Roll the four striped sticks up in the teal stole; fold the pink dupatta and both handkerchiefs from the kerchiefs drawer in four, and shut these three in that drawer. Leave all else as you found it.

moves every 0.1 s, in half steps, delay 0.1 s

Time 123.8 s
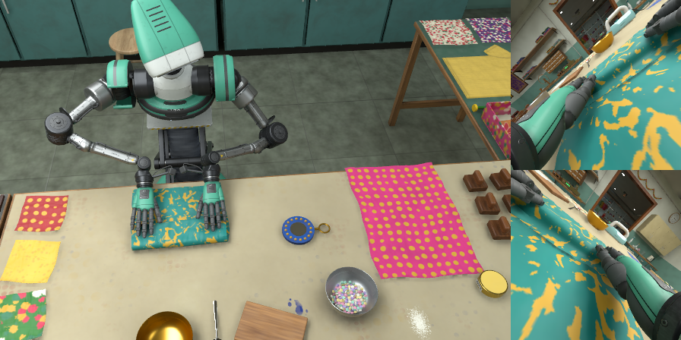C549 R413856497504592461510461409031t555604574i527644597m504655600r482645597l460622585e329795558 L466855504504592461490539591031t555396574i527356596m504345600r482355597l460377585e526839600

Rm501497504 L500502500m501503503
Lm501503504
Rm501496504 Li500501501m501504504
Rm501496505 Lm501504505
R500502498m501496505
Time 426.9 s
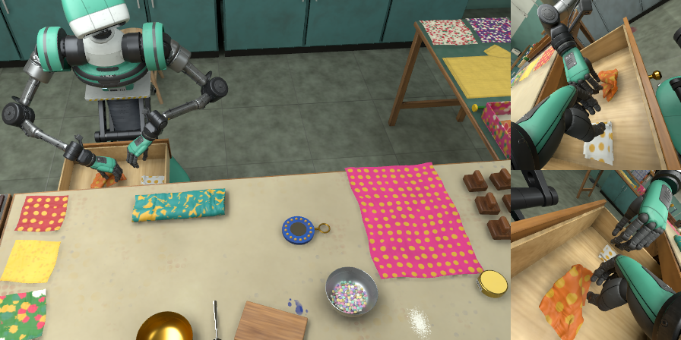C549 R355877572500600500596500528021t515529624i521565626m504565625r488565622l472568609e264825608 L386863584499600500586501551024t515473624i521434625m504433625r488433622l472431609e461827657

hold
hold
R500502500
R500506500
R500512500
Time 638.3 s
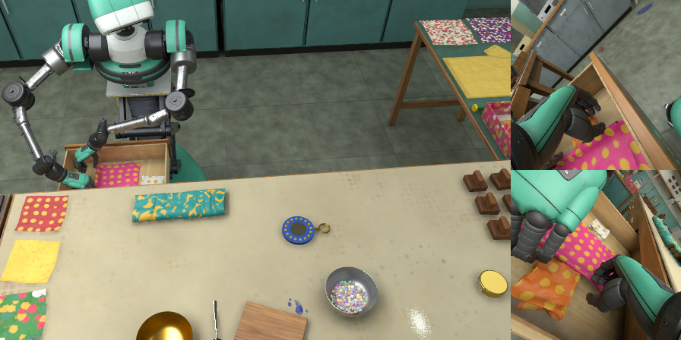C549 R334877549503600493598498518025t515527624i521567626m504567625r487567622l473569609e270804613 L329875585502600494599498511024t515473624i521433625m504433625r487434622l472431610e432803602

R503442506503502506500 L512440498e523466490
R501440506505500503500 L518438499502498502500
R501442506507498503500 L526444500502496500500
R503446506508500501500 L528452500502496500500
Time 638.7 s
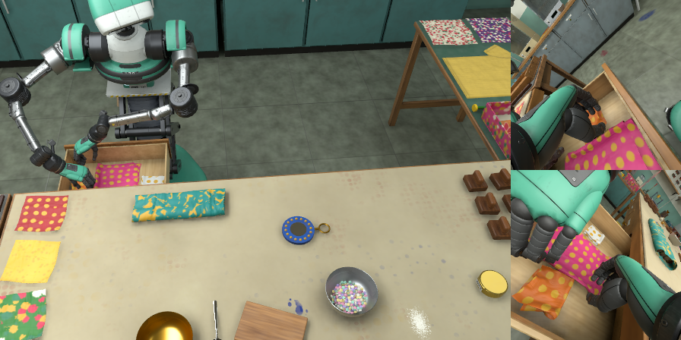C549 R334865550500600495598501518025t515527624i521567626m504567625r487567622l473569609e267799613 L332862585500600495599501512024t515473624i521433625m504433625r487433622l472431610e437797601

R502458502508500501500 L526464498
R502470502506500499500 L518474499502498500500
R502484502 L510488500
R500494500
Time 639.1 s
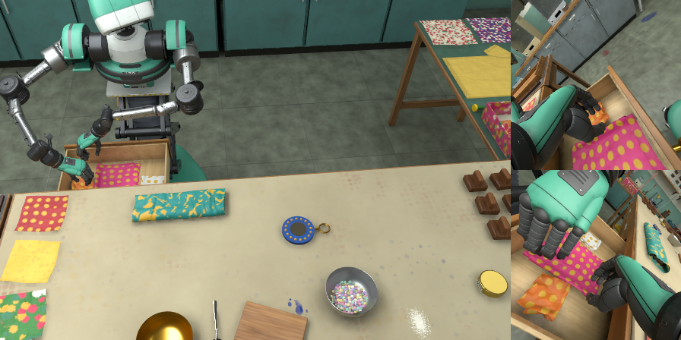C549 R335857551500600500598500518025t515527624i521567626m504567625r487567622l473569609e267796613 L337855585500600496599501515024t515473624i521433625m504433625r487433622l472431610e443793601

hold
hold
R500490500t500504500i500496500m500497500r500497500l500497500 L508488499
R500476502502504500500t500506500i500494500m500495500r500495500l500495500 L516474497502498500500
R500458502502508498500t500506500i500493500m500495500r500495500l500495500e489480506 L528456498504496501500
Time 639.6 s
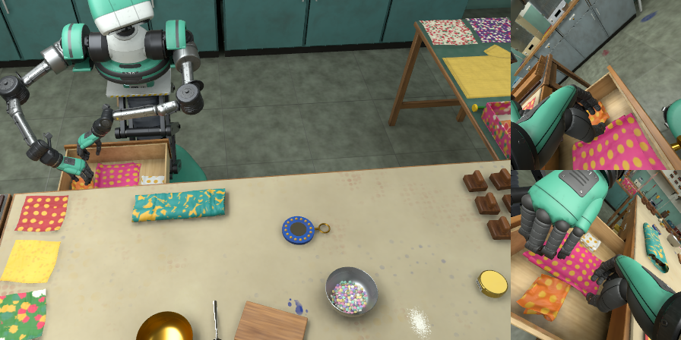C549 R334856551500600500598500518023t515528624i521566626m504566625r487566622l473568609e267796613 L338854585500600496599500515024t515473624i521433625m504433625r487433622l472431610e444793601

R498448502501510496500t500505500i500493500m500495500r500495500l500495500 L540446498504494501500
R499442504501514492500t500504500i500493500m500495500r500495500l500495500 L552444496504492499500
R499444506500518490500t500504500i500493499m500495500r500495500l500495500 L560446495504490499500
R499452508500520490500t500505500i500493499m500495500r500495500l500495500 L566454496502488500500e562470522
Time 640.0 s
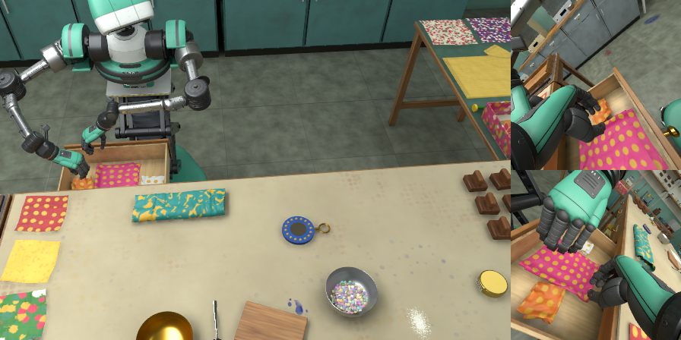C549 R334845552504600500599496510009t515535624i521557626m504559625r487559622l473561609e264792615 L346844584500600499598500519024t515473624i521433625m504433625r487433622l472431610e453788602

R504460510500520488500t500505500m500495500r500495500l500495500 L572462497500486500500e565472528
R506466509500520488500t500505500m500495500r500495500l500495500 L576470496500486500500e566478534
R506470509500522488500t500501500i500499500m500499500 L576474496502484500500
R505474507498522486500t501511496i500494498m500497498 L578474494502484498500
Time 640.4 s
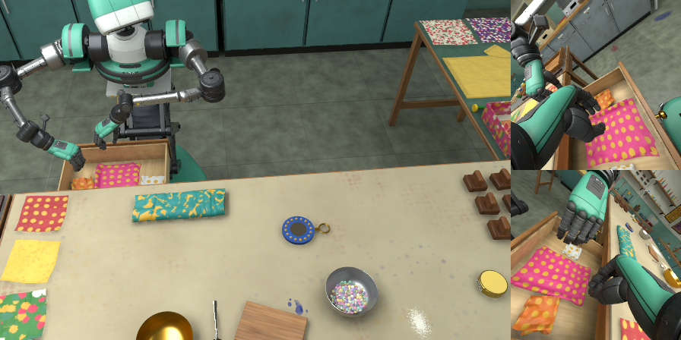C549 R335836553512599499599488495000t515539625i521551625m504553626r487553622l472555609e259790621 L361835583499600499596501529024t515473624i521433625m504433625r487433622l472431610e467782608

R504480510498520486500t502523490i499487495m500494497 L578478496500484498500
R504484510498520488500t503526488i498486494m500493497 L579480498500482500500
R506488509498522488500t502515494i498490496m500497499 L581484497502482500500
R506492511498522486500t502505499i500494498m501500500 L581486497502482498500
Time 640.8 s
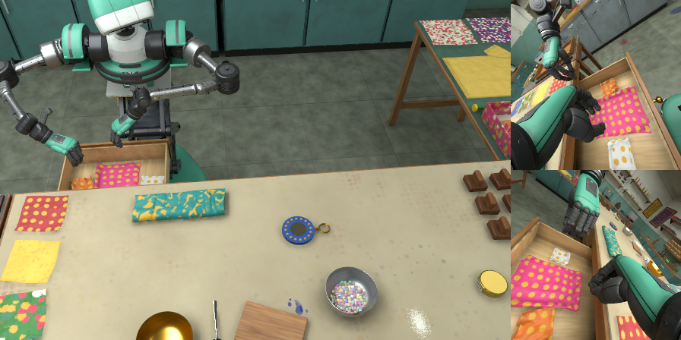C549 R337831555521598495595478479000t514545623i520552626m504550624r487551622l472553609e255787627 L378830582499600499591501541024t515473624i521433625m504433625r487433622l472431610e481780619

R506496511498520486500t502500500i503497499m500501501 L581488497500482498500e546488561
R504500510496520488500t501500499 L581490499500484500500
R504502510496520488500 L581492501502484500500
R504502512496520488500 L582492503502482500500
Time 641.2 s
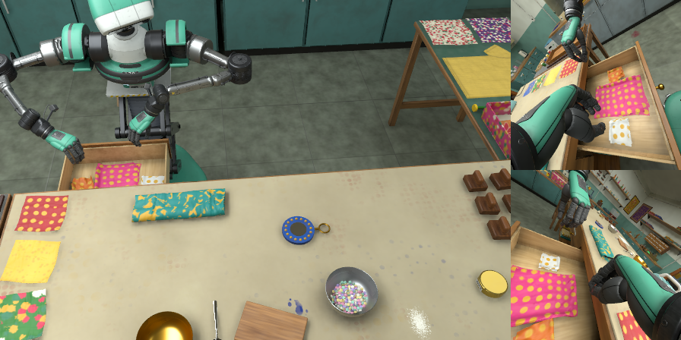C549 R338830557529595488588469465000t514542624i521552626m504551625r487551622l472553609e252785634 L396828581499600499585501552024t515473624i521433625m504433625r487433622l472431610e492778633

R504500510494522489500m501500499 L581492501500482498500
R504502510494522489500 L581494501500482498500
R504504512494520489500 L580494504500482500500
R504504512492520489500 L582496503502482500500
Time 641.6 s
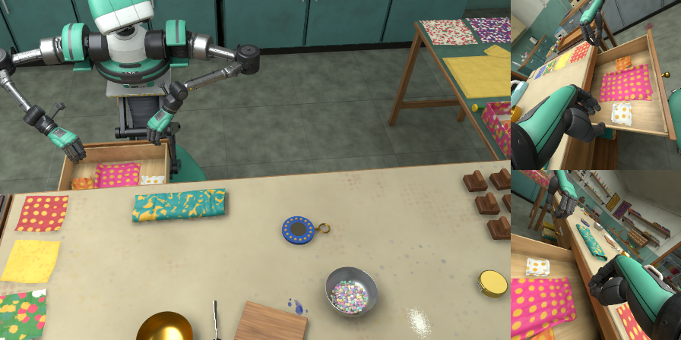C549 R339830559534592480579460453000t514542623i521551626m504551625r487551622l472553609e249783641 L414826581500600499577501564024t515473624i521433625m504433625r487433622l472431610e499778648

R504504510493520491500 L580496504502482498500
R504504510495518493500 L567496503500484498500
R501504508495516493500 L555498503500488500500
R501504506495514493500 L547500503500490500500
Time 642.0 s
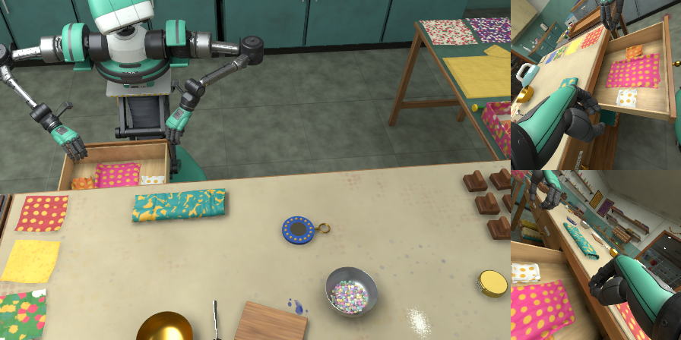C549 R340831560537588470568452445000t514542623i521551626m504551625r487551622l472553609e248781645 L431825582500600499568500573024t515473624i521433625m504433625r487433622l472431610e503778663

R501502504495510495500 L541500502500490500500
R503500504495508497500 L533498501500492500500
L520498501
hold
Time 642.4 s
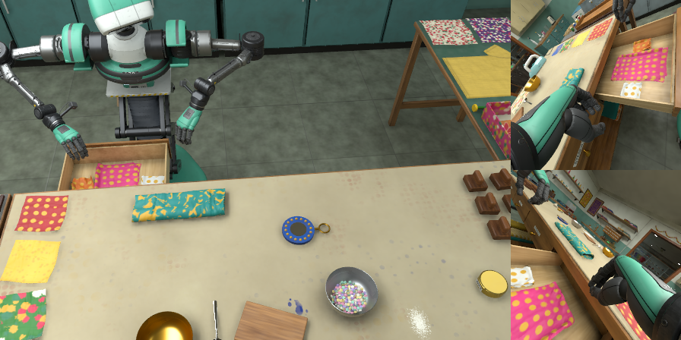C549 R341831562538585464562447442000t514542623i521551626m504551625r487551622l472553609e247780647 L440825582499600499563501578024t515473624i521433625m504433625r487433622l472431610e503778670

hold
L498500500
Rt501503499
hold
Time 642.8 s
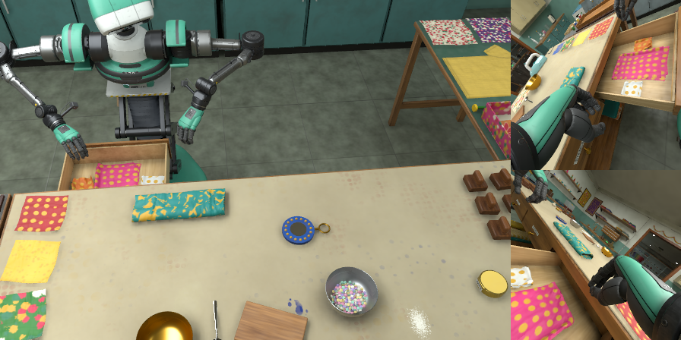C549 R341832562538585463561447441000t514542623i521551626m504551625r487551622l472553609e247780647 L441825582500600500563501578024t515473624i521433625m504433625r487433622l472431610e503778671

B496500500
Rt501503500 B484500501
B469500502
B455499502
B447499503
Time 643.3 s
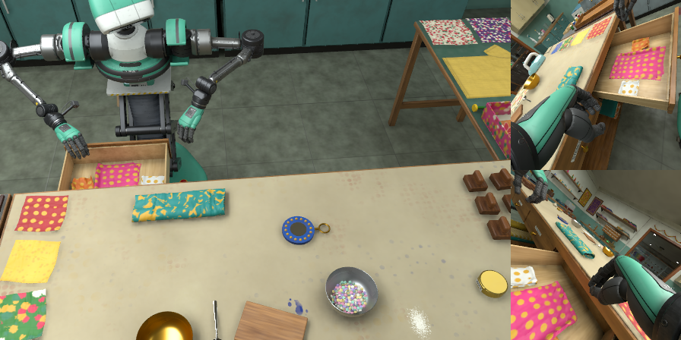C549 R341833566538585464562448441000t514542624i521551626m504551625r487551622l472553609e247780653 L440826587499600501562500578024t515473624i521433625m504433625r487433622l472431610e502778678

B446499503
B452500503
B462500502
L503504491502500500500 B477500501
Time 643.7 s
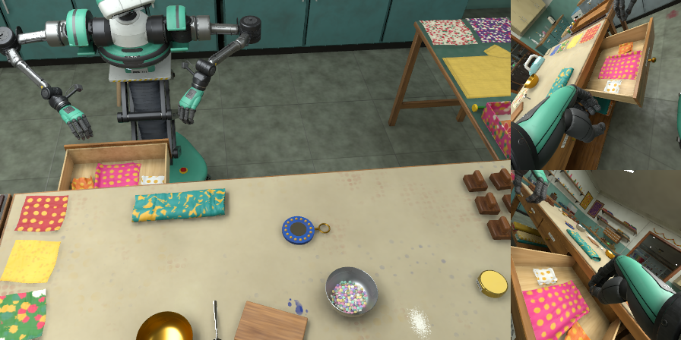C549 R339831591539585463562447442000t514542624i521552626m504552625r487551622l472553609e245780675 L438825613500600499562501579024t515473624i521433625m504433625r487433622l472431610e500778701

R501504494
hold
hold
L500500498
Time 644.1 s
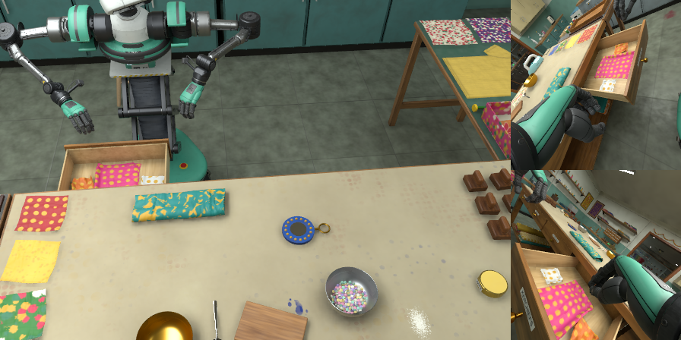C549 R338831596539585464562447442000t514542624i521552626m504552625r487551622l472553609e244780680 L438825618500600500562500579024t515473624i521433625m504433625r487433622l472431610e499778707

hold
hold
hold
hold
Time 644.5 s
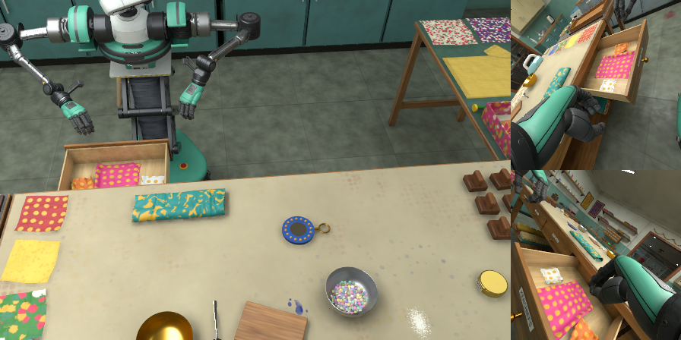C549 R338831596539585464562447442000t514542624i521552626m504552625r487551622l472553609e244780680 L438825618500600500562500579024t515473624i521433625m504433625r487433622l472431610e499778707

hold
hold
R497502509498504500500
R498506514498506498500
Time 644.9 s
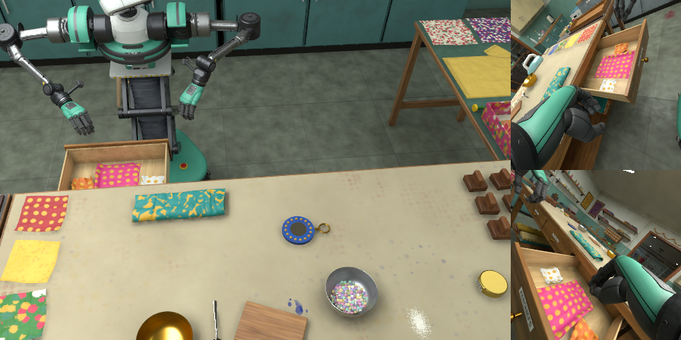C549 R338832596539585464562447442000t514542624i521552626m504552625r487551622l472553609e244780680 L438825618500600500562500579024t515473624i521433625m504433625r487433622l472431610e499778707

R499508518495506497500
R500508522495508495500
R498508525495508495500
R498514529493510493500
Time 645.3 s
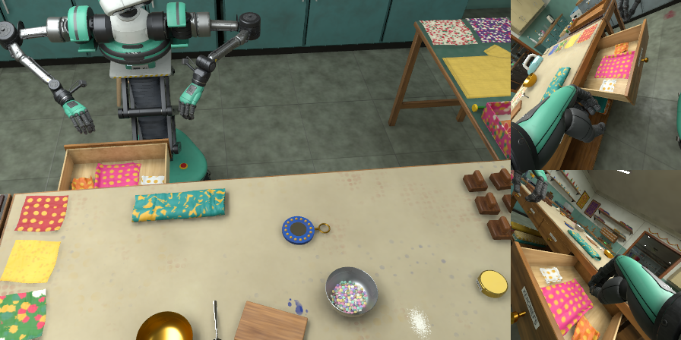C549 R338834600538583460558445441000t514542624i521552626m504552625r487551622l472553609e243779683 L438825618500600500562500579024t515473624i521433625m504433625r487433622l472431610e499778707

R498524541491514491500
R500532549488518490500
R500540549488520490500t501502499
R501544544488520490500
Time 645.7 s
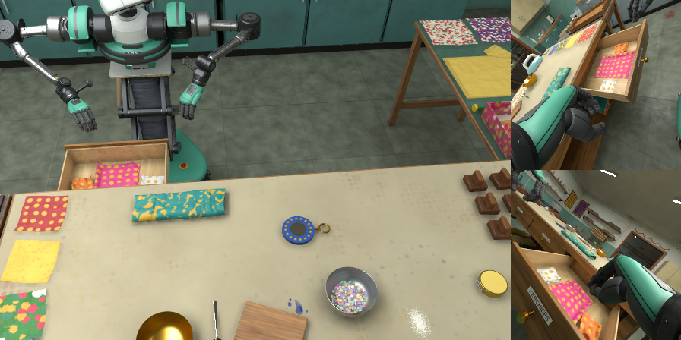C549 R338838607538578451548438439000t514542624i521552626m504552625r487551622l472553609e243779687 L438825618500600500562500579024t515473624i521433625m504433625r487433622l472431610e499778707

R500548538489520492500
R501554532489520494500
R500558526489520496500
R500558522489518496500
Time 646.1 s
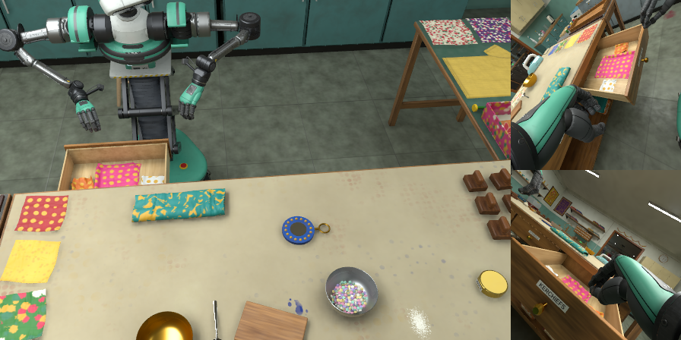C549 R338848616535571438534429438000t514542623i521552626m504552625r487551622l472553609e244786681 L438825618500600500562500579024t515473624i521433625m504433625r487433622l472431610e499778707

R501560518491516495500e528558449
R502562512491514497500e533558450
R503560504494514499500
R504562501496514499500
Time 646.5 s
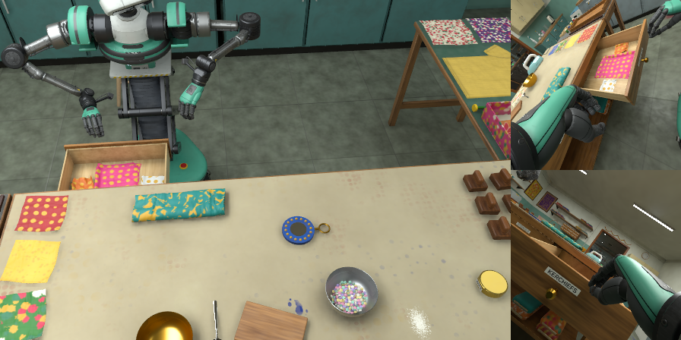C549 R338861619529564429524424440000t514542623i521552626m504552625r487551622l472553609e250798670 L438825618500600500562500579024t515473624i521433625m504433625r487433622l472431610e499778707

R504560497496512499500
R505554491496508499500
R505538479498504500500
R504522471
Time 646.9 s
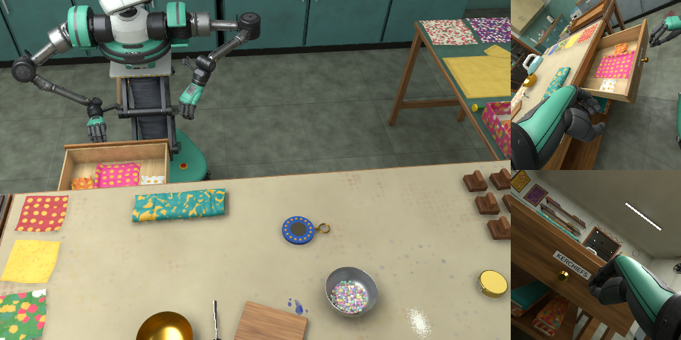C549 R339874618524561425518421441000t514542623i521552626m504552625r487551622l472553609e257810664 L438825618500600500562500579024t515473624i521433625m504433625r487433622l472431610e499778707

R504512473
R503504481
R501500492
hold
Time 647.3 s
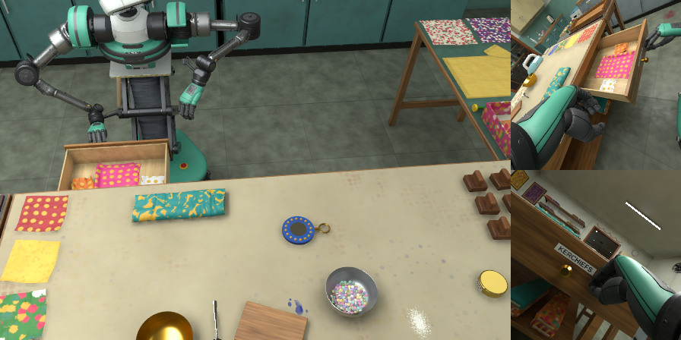C549 R339878613523561425518421441000t514542623i521552626m504552625r487551622l472553609e260812662 L438825618500600500562500579024t515473624i521433625m504433625r487433622l472431610e499778707

hold
R499500496t501503499
R501500492
R502498488e504498489
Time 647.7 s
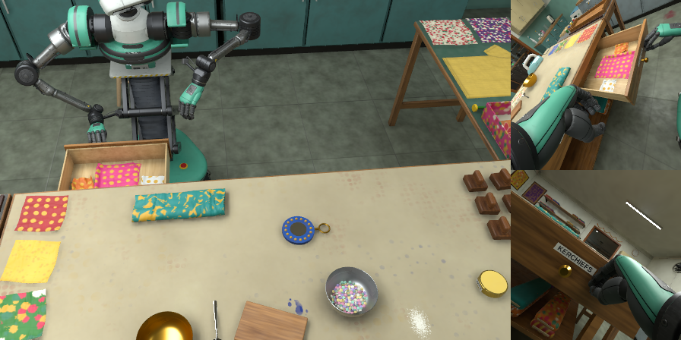C549 R339878612523562425518421441000t514542623i521552626m505551624r487551622l472553609e260812662 L438825618500600500562500579024t515473624i521433625m504433625r487433622l472431610e499778707

R503498479
R503500469
R504502463i500497499
R505500457
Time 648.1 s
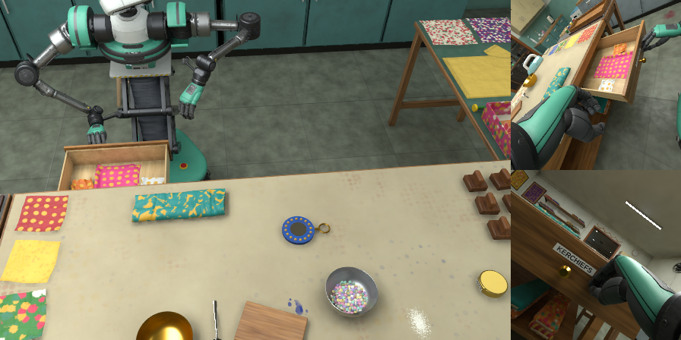C549 R340877609524561425518421441000t515542624i521552626m505549623r487550621l472553609e260811660 L438825618500600500562500579024t515473624i521433625m504433625r487433622l472431610e499778707

R507500452
R506500450i499497499
R506500450
R506500448
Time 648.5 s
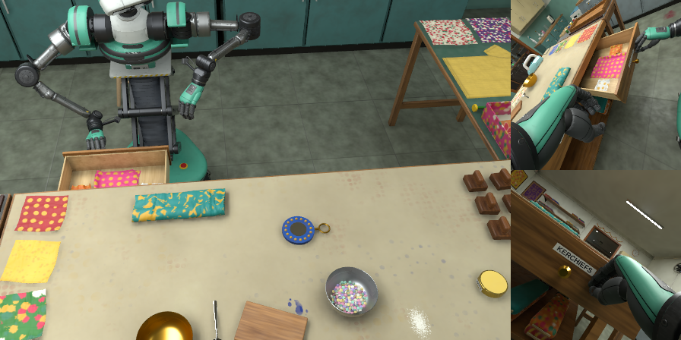C549 R341877600523561425518421441000t515542624i521551626m505549623r487550621l472553609e262811658 L438825618500600500562500579024t515473624i521433625m504433625r487433622l472431610e499778707

R506500448e513496480
R506500448e515496477
R506500448
R506500448
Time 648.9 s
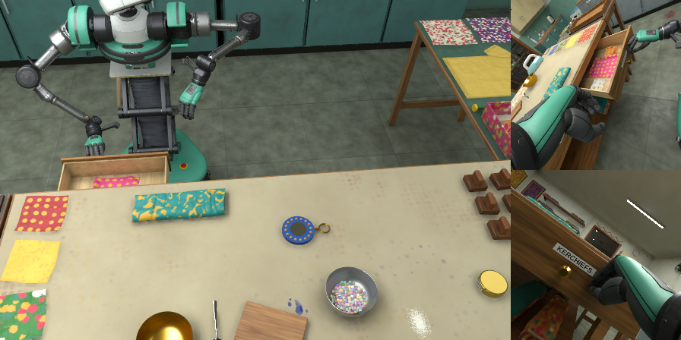C549 R342877591523561425518421441000t514541624i521551626m505549623r487550621l472553609e264811655 L438825618500600500562500579024t515473624i521433625m504433625r487433622l472431610e499778707

R506500448
R506500448
R506500448
R506500448
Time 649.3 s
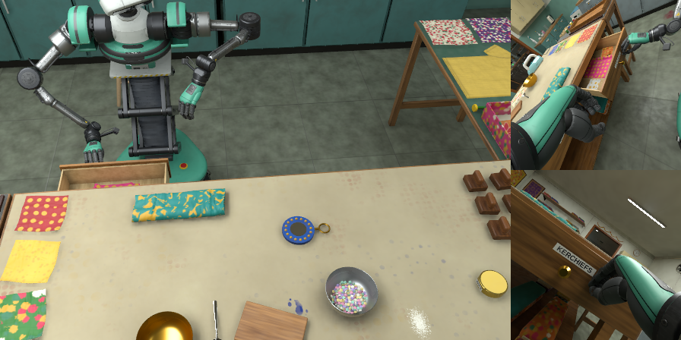C549 R343877582523561425518421441000t514541624i521551626m505549623r487550621l472553609e266811652 L438825618500600500562500579024t515473624i521433625m504433625r487433622l472431610e499778707

R506500448
R506498450e519498479
R506498450e521496478
R506498448
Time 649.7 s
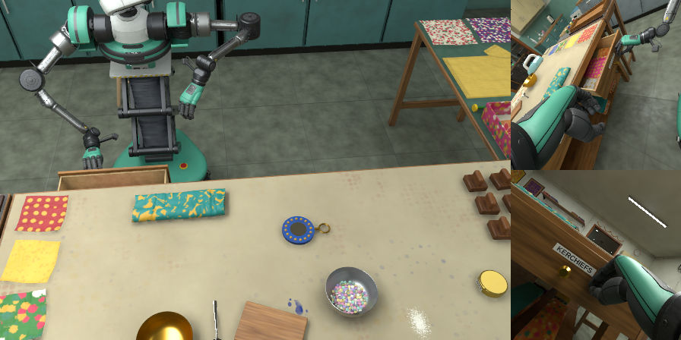C549 R344877572523562425518421441000t514541624i521551626m505548623r488550621l472553609e269812649 L438825618500600500562500579024t515473624i521433625m504433625r487433622l472431610e499778707

R506498448
R506498448
R508498448
R508498448
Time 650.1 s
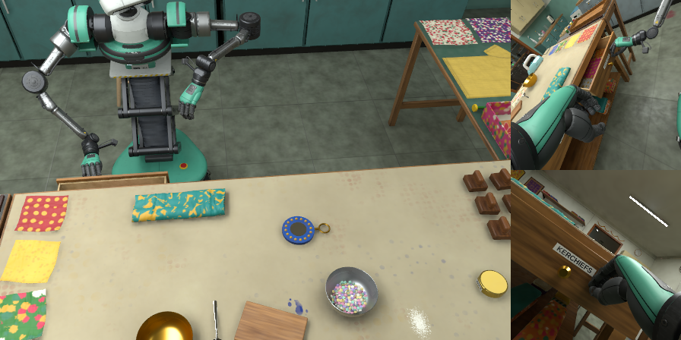C549 R345878563523562425518421441000t514541624i521551626m505548623r488550621l472553609e273812645 L438825618500600500562500579024t515473624i521433625m504433625r487433622l472431610e499778707

R506498450
R506498450e525500480
R506498448e529498477
R506498450t501503499
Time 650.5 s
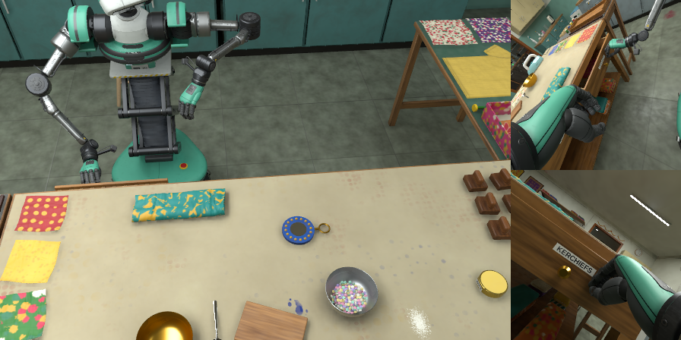C549 R346878553523562425518421441000t514541624i521551626m505548623r488550621l472553609e278812642 L438825618500600500562500579024t515473624i521433625m504433625r487433622l472431610e499778707

R507498452m499503502
R507498456
R504498461
R503498467
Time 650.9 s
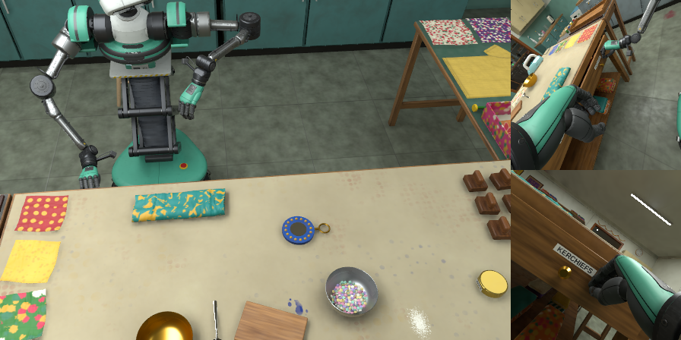C549 R347878545523562425518421441000t515541624i521551626m504548623r488550621l472553609e283813639 L438825618500600500562500579024t515473624i521433625m504433625r487433622l472431610e499778707

R502498471m500503501
R500498478
R501498482
hold
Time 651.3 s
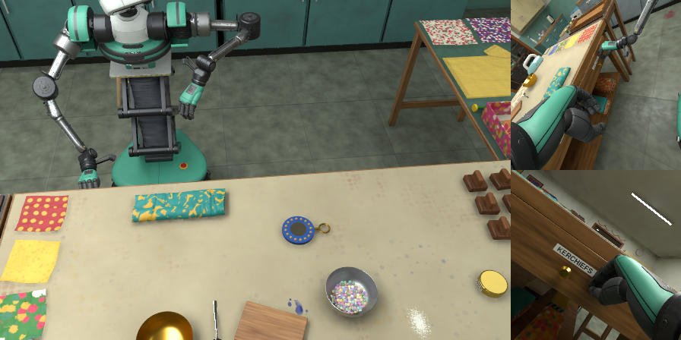C549 R347878541523562425518421441000t515541624i521551626m504548623r488550621l472553609e286814638 L438825618500600500562500579024t515473624i521433625m504433625r487433622l472431610e499778707

hold
hold
R501498492
R500498488
R501498484
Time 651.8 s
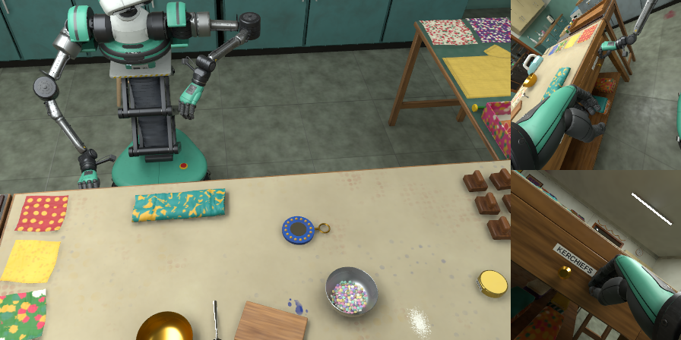C549 R348878540523562425518421441000t515541624i521551626m504547623r488550621l472553609e287814637 L438825618500600500562500579024t515473624i521433625m504433625r487433622l472431610e499778707

R501498482
R501498482
R501498480
R501498480
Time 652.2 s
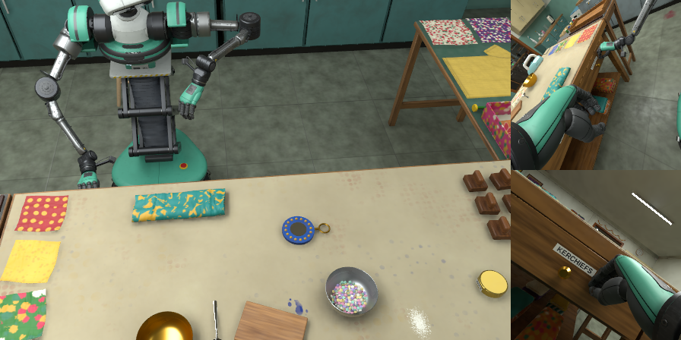C549 R348878538523562425518421441000t515541624i521551626m504547623r488550621l472553609e289814637 L438825618500600500562500579024t515473624i521433625m504433625r487433622l472431610e499778707

R501498482
R501498480
R501500480
hold
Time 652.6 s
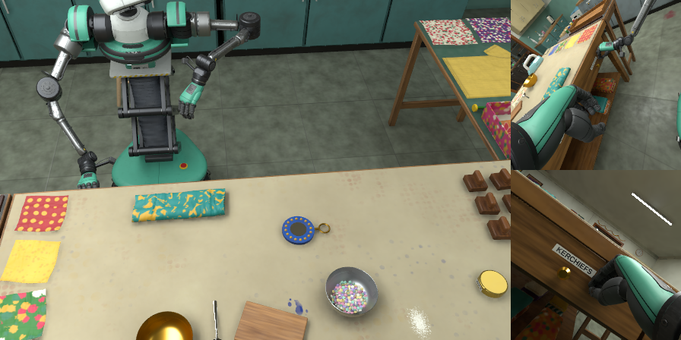C549 R348877537523562425518421441000t515540624i521550625m505545622r488547620l472553609e290814636 L438825619500600500562500579024t515473624i521433625m504433625r487433622l472431610e499778707

Ri500499500
hold
hold
R499500492
R497500507
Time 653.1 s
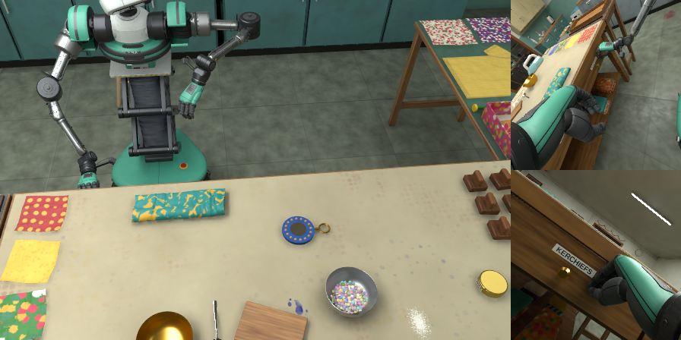C549 R348877537523561424518421441000t515539624i521549625m505545621r488547620l472553609e290815636 L438825619500600500562500579024t515473624i521433625m504433625r487433622l472431610e499778707

R494500527e475490506
R493498546i500499499e465488510
R493496535
R498498514
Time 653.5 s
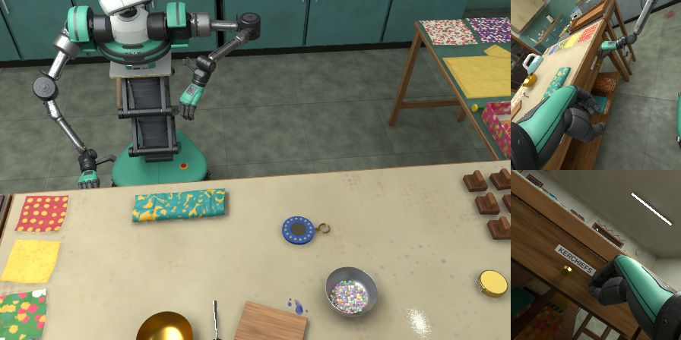C549 R347877542523562425518421441000t515541624i521551626m504550624r487551622l472553609e286813637 L438825618500600500561500579024t515473624i521433625m504433625r487433622l472431610e499778707

hold
hold
R494498527t500502500i500498500r500501500l500501500 Lt500503500i500497500m500497500r500496500l500497500
R489494556t500489503i501511503m500512504r499513503l497512502 Lt500509500i500492500m500491500r500491500l500491500
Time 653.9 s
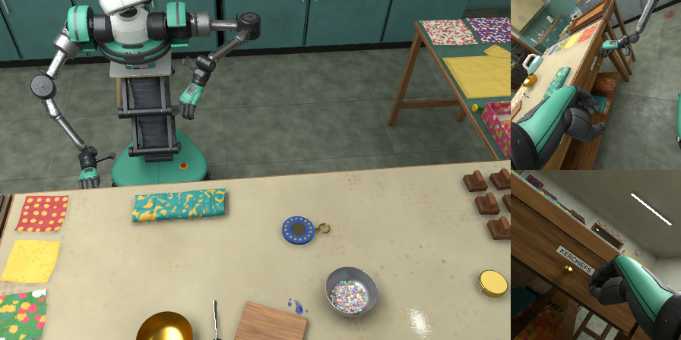C549 R347877544523562425518421441000t515542623i522552625m504551624r487551622l472553609e284813638 L438825618500600500562500579024t515473624i521433625m504433625r487433622l472431610e499778707

R486490567502500500500t500464503i501530503m499533505r499533505l496532501 Lt500514500i500487500m500487500r500489500l501488500
R486484563506500501500t500449499i500545499m500551500r499544501l499541496 Lt500517500i500484500m500484500r500487500l500484500
R483482561509500503500t500459496i499543495r501540496l502532493e451472522 Lt500517500i500483500m500483500r500485500l501487499
R483480561511500504500i499528495 Lt500517500i500483500m500483500r500483500l500488497
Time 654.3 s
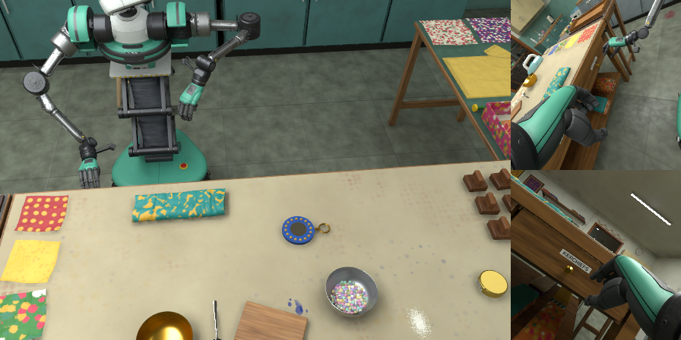C549 R344875557523564426519423439057t515509627i522578629m503584629r486583626l468584611e274810644 L438825618500600500562500579052t515486624i521420625m504420625r487421622l473417610e499778707

R485476559511500504500t501493498m500508498r501511497l502510495 Lt500517500i500486501m500483500r500482499l500487494
R485474559511498502500m500503499 Lt500515499i500486499m500485500r500484499l500490496
R485474559511498502500 Lr500489500l500493496
R485472559511500502500 Ll499494497
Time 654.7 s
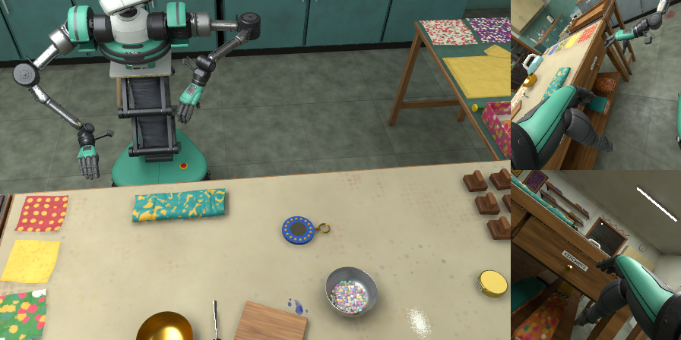C549 R341870570521570431521428434096t515488623i521605624m504606625r487607621l472603603e264804649 L438825618500600500562500579096t515509624i521398625m504397626r487399622l473402606e499778707

R487470557511500502500e464468528
R486468555509500503500e466466530
R486466553509500503500
R489466548509500503500
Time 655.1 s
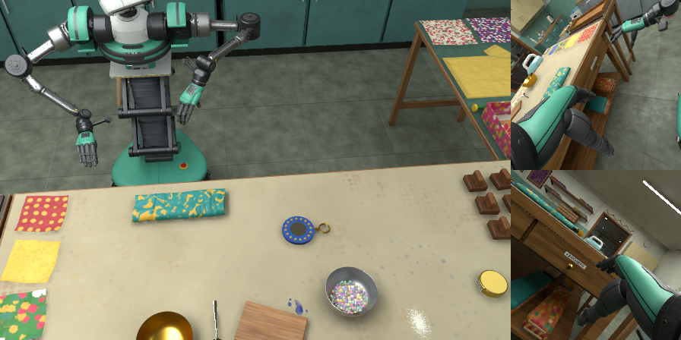C549 R338864583520575437522434429096t515488623i521605624m504606625r487607621l472604602e257798656 L438825618500600500562500579096t515512623i521396625m504393626r487393622l472396602e499778707

R492474538509500503500
R494482523
R498492511502498502500
hold
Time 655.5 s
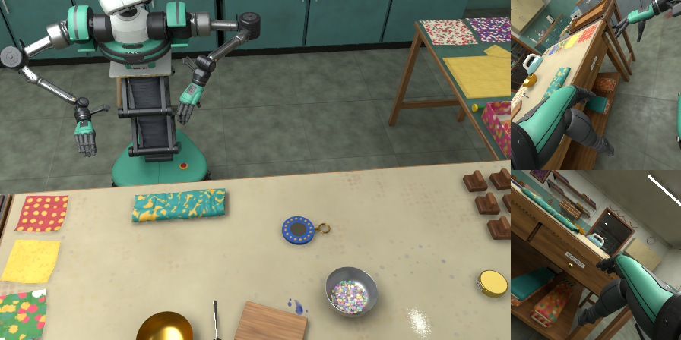C549 R336858591518578441523438425096t515488623i521605624m504606625r487607621l472604602e252793663 L438825618500600500562500579096t515512623i521396625m504393626r487393622l472396602e499778707

hold
hold
hold
hold
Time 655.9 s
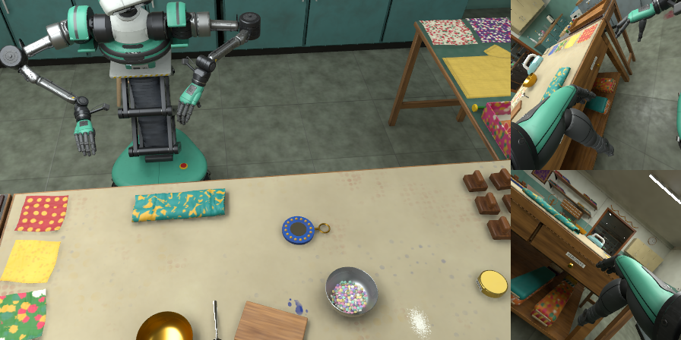C549 R336858592518579441524438425096t515488623i521605624m504606625r487607621l472604602e251793663 L438825618500600500562500579096t515512623i521396625m504393626r487393622l472396602e499778707

hold
hold
hold
hold
